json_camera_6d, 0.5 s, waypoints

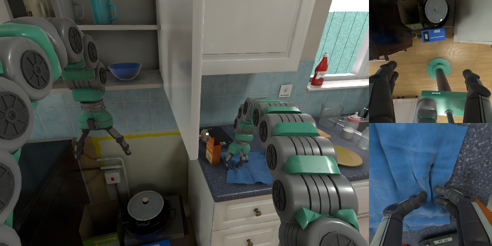R 238 203 929, -6 82 57, -100 -5 -4, 12, tips 0 -15 143, 12 14 145, -12 14 145. L -255 92 610, 0 89 46, 100 -3 6, 126, tips 0 75 145, 12 -74 147, -12 -74 147. Camera 1521, 0 -89 -46
{"right": {"position": [0.238, 0.203, 0.929], "rotation": [0.002, 0.575, -0.818, -0.998, -0.047, -0.036], "gripper": 0.012, "thumb": [0.000, -0.015, 0.143], "index": [0.012, 0.014, 0.145], "middle": [-0.012, 0.014, 0.145]}, "left": {"position": [-0.255, 0.092, 0.610], "rotation": [-0.069, -0.455, 0.888, 0.998, -0.031, 0.061], "gripper": 0.126, "thumb": [0.000, 0.075, 0.145], "index": [0.012, -0.074, 0.147], "middle": [-0.012, -0.074, 0.147]}}

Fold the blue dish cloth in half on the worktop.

{"right": {"position": [0.239, 0.205, 0.930], "rotation": [0.002, 0.575, -0.818, -0.998, -0.047, -0.036], "gripper": 0.001, "thumb": [0.000, -0.009, 0.141], "index": [0.012, 0.009, 0.144], "middle": [-0.012, 0.008, 0.144]}, "left": {"position": [-0.255, 0.092, 0.610], "rotation": [-0.069, -0.455, 0.888, 0.998, -0.031, 0.061], "gripper": 0.126, "thumb": [0.000, 0.075, 0.145], "index": [0.012, -0.074, 0.147], "middle": [-0.012, -0.074, 0.147]}}
